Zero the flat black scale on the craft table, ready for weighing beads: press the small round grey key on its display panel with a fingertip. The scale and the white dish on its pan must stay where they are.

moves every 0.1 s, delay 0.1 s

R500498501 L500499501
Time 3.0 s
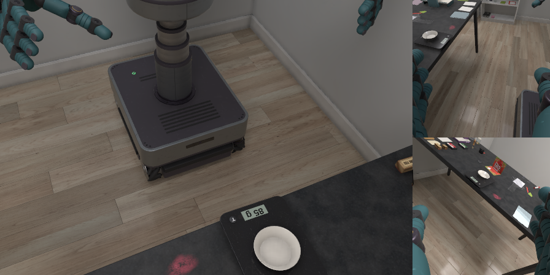C550 R423636437576532444457460419202t500381732i537616735m500616735r463616735e350498504 L584634486429540441436500577202t500620732i537383734m500383734r463383734e621502587

Rt500512505i500494503m500494503r500494503 L500498501
Rt500550516i500470511m500470511r500470511
Rt500603513i500435516m500435516r500435516
Rt500642490i500421512m500421512r500421512
Rt500640462i500429504m500429504r500429504
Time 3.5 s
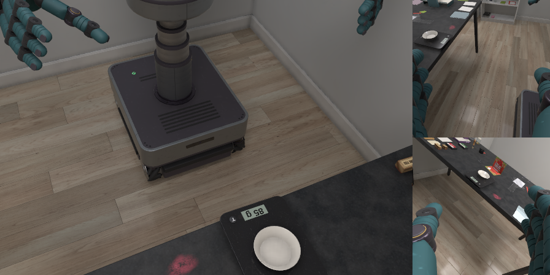C550 R423636437576532444457460419103t500444749i537575749m500575749r463575749e350498504 L584634486429540441436500577202t500620732i537383734m500383734r463383734e621502587

Ri500458499m500458499r500458499
Rt500540478i500488499m500488499r500488499
Rt500515490i500498499m500480497r500498499
Rt500509493i500492487m500463485r500492487
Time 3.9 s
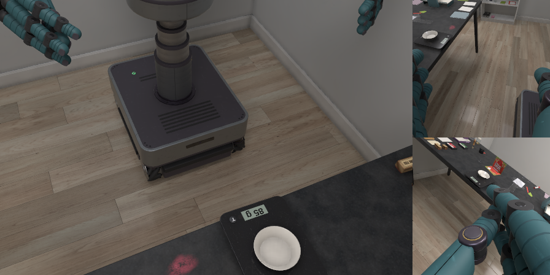C550 R423636437576532444457460419000t500531730i537523750m500550752r463523750e350497504 L584634486429540441436500577202t500620732i537383734m500383734r463383734e621502587

Rt500488499i500488460m500462458r500488460
Rt500480498i500497433m500472430r500497433
Rt500470502i500508440m500471434r500508440
Rt500466510i500506466m500471447r500506466
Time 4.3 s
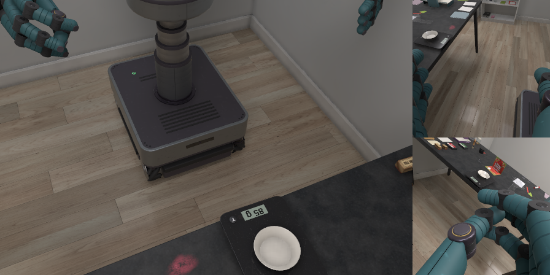C550 R423636437576532444457460419000t500531721i537506710m500549733r463506710e350497504 L584634486429540441436500577202t500620732i537383734m500383734r463383734e621502587

Rt500480506i500507494m500482469r500507494
Rt500491502i500504496m500501494r500504496
Rm500500494
R504500498501500500500t500498502m500498494
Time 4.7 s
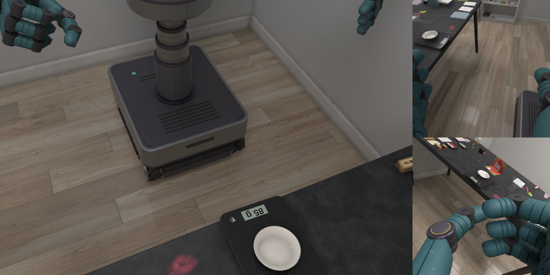C550 R423636437576532443457460419000t500500730i537517676m500521680r463517676e350497504 L584634486429540441436500577202t500620732i537383734m500383734r463383734e621502587

R510502493502501501500
R519504487504503501500m500499498
R527506481505504501500t500501500m500499499
R534508476507505502500
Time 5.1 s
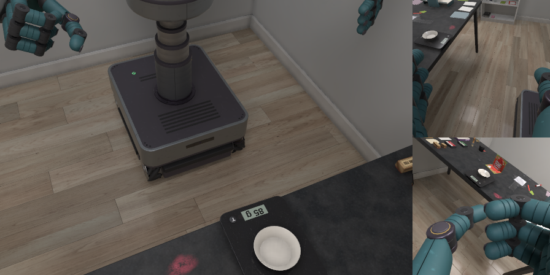C550 R429638433575535443455464419000t500498731i537518673m500520674r463518673e353498500 L584634486430540441436500577202t500620732i537383734m500383734r463383734e621502587

R538510472508506503500
R540511470509506504500
R541512469509506504500t500501501m500499499
R541512469509507504500
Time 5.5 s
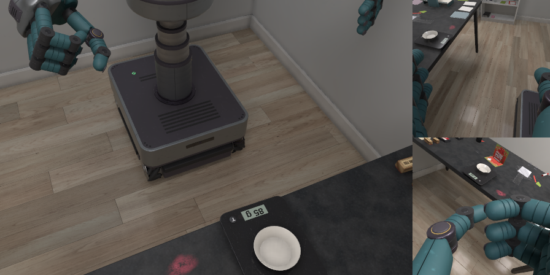C550 R444643420569543443450472418000t500499731i537518673m500519674r463518673e363499492 L584634486430540441436500577202t500620732i537383734m500383734r463383734e621502587

R541513469508507503500
R540514469508507504500t500501500e532506475
R539514469509507504500
R539514469509507504500
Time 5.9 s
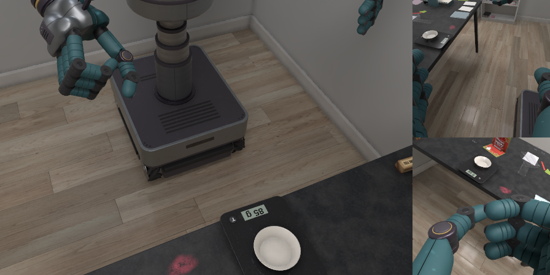C550 R462651407563553443444480420000t500500732i537518673m500518673r463518673e375502482 L584634486430540441436500577202t500620732i537383734m500383734r463383734e621502588

R539515469509507503500
R539517469508507504500e545509474
R538519469508507504500
R537520469508507504500
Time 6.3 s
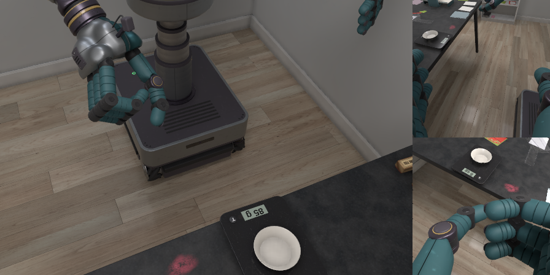C550 R478659394556562446438488423000t500500732i537518673m500518673r463518673e391506472 L584634486430540441436500577202t500620732i537383734m500383734r463383734e621502588

R536521469508507504500
R535523470508507503500e564512480
R534525470508507503500e572513482
R530525473508507504500e569515485
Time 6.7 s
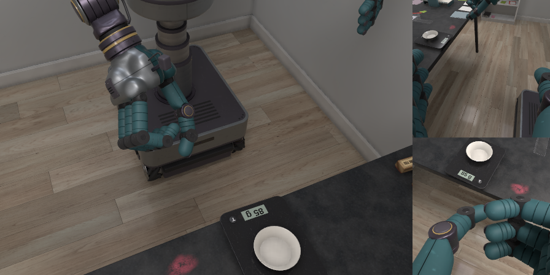C550 R491669382550570449433495426000t500500732i537518673m500518673r463518673e406511465 L584634486430540441436500577202t500620732i537383734m500383734r463383734e621502588

R525522476506506504500e561516488
R517519482504505503500e549515492
R511516487503504502500e539515494
R505510493501503502500e528510497
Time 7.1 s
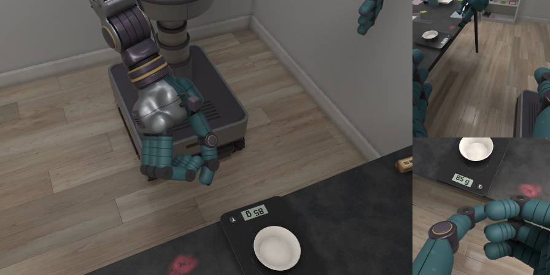C550 R503681372544577454427501431000t500500732i537518673m500518673r463518673e427521460 L584634486430540441436500577202t500620732i537383734m500383734r463383734e621502588

R502502497e519504499
R499499500499501501500e513501500
Re508502499
hold
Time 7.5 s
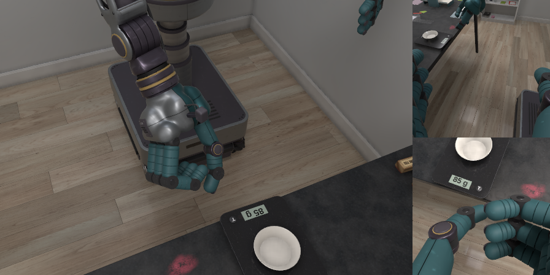C550 R504683370542578454426500432000t500500732i537518673m500518673r463518673e431521460 L584634486430540441436500577202t500620732i537383734m500383734r463383734e621502588

hold
R499498501
R501498500
R507500494 L499498501
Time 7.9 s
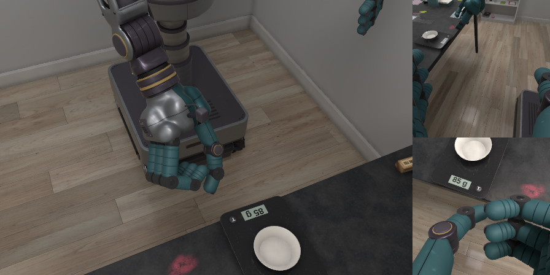C550 R504683370542578454426500433000t500500732i537518673m500518673r463518673e432521460 L584634486429540441436500577202t500620732i537383734m500383734r463383734e621502588

R514502488
R519505482
R521508481
R519510483
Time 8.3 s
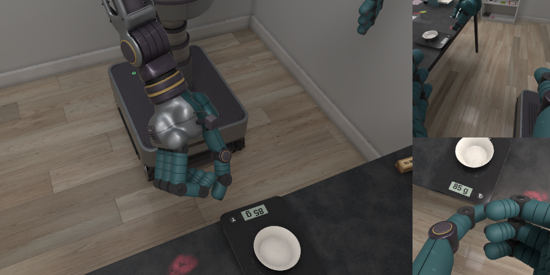C550 R509685365542578454426500432000t500500732i537518673m500518673r463518673e434525459 L584634486430540441436500577202t500620732i537383734m500383734r463383734e621502588

R515512487
R509513492
R504512496
R500510499
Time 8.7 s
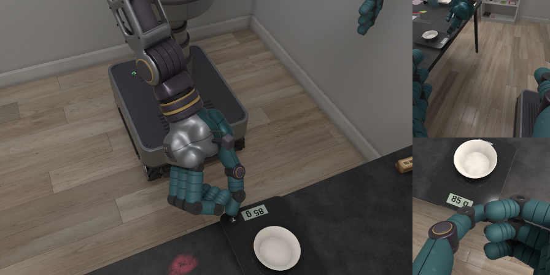C550 R517691359542579455426500432000t500500732i537518673m500518673r463518673e437537457 L584634486430540441436500577202t500620732i537383734m500383734r463383734e621502588

R499509501
R499508501
R499506501
hold
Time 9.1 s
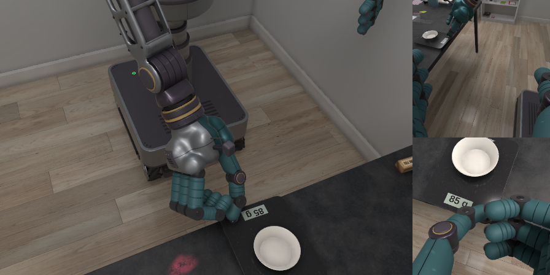C550 R517694359543578454426500432000t500501731i537518673m500518673r463518673e439539456 L584634486429540441436500577202t500620732i537383734m500383734r463383734e621502588

hold
R498503501t500498501
R497496502
R496486503
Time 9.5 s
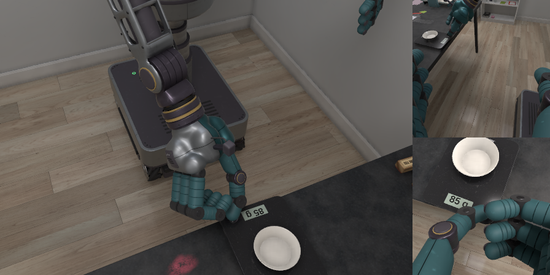C550 R517694359542578453426500433000t500501731i537518673m500518673r463518673e439538456 L584634486429540441436500577202t500620732i537383734m500383734r463383734e621502588

R494472507t500498501
R490462512t500499501
R483462520e485463508
R480465526e481464509
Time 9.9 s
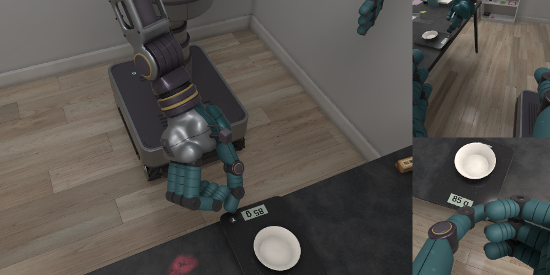C550 R514685361542577453426500433000t500500732i537518673m500518673r463518673e439528458 L584634486429540442436500577202t500620732i537383734m500383734r463383734e621502588

R477473527t500501499
R479479526
R482486522
R487490517
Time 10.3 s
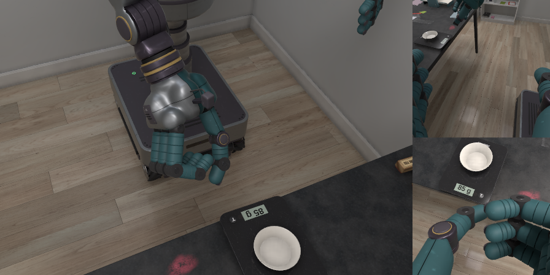C550 R504672373542577452426499433000t500500732i537518673m500518673r463518673e434509464 L584634486429540441436500577202t500620732i537383734m500383734r463383734e621502588

R493495510
hold
R499499501
hold
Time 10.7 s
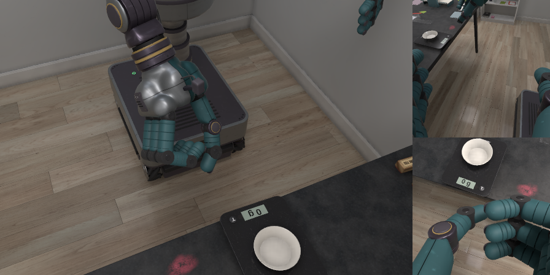C550 R502671376542578453426500433000t500500732i537518673m500518673r463518673e432508465 L584634486429540441436500577202t500620732i537383734m500383734r463383734e621502588

R499498501
hold
hold
hold
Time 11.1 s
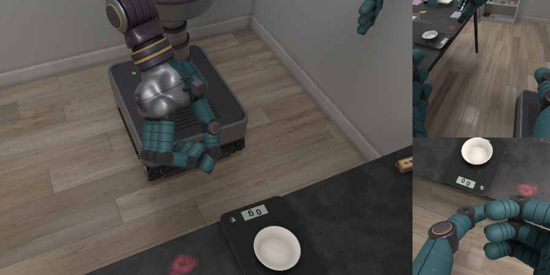C550 R502671376542578454426500433000t500500732i537518673m500518673r463518673e431508465 L584634486429540441436500577202t500620732i537383734m500383734r463383734e621502588

hold
hold
hold
hold
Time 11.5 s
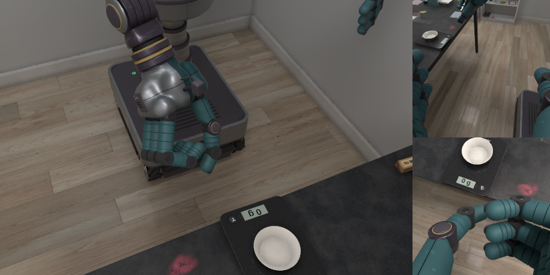C550 R502671376542578454426500433000t500500732i537518673m500518673r463518673e431508465 L584634486429540441436500577202t500620732i537383734m500383734r463383734e621502588

hold
hold
hold
hold
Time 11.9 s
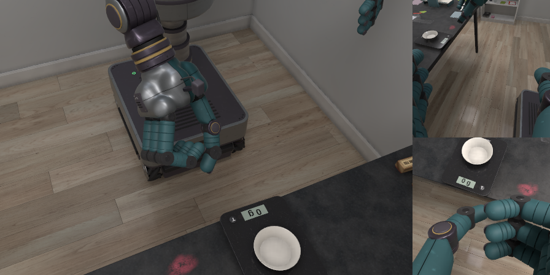C550 R502671376542578454426500433000t500500732i537518673m500518673r463518673e431508465 L584634486429540441436500577202t500620732i537383734m500383734r463383734e621502588

done
